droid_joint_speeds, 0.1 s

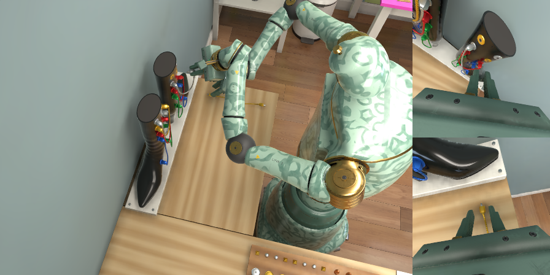R joints 81 52 -114 107 41 -58 103, 517 -259 47, 58 2 -82, 3 -100 -1, 34. L joints 80 -11 -61 79 64 -120 137, 569 -121 336, 69 -10 -72, 31 -85 43, 12. Torso joints 341. Base. Camera 348 730 1459, 9 -47 -88, -97 -22 2

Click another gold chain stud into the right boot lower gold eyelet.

[-0.01, -0.01, 0.00, -0.03, -0.01, 0.02, -0.01, 0.69, 0.03, -0.04, 0.00, -0.10, -0.03, 0.07, -0.05, 1.00, 0.000, 0.000, 0.000, 0.00]
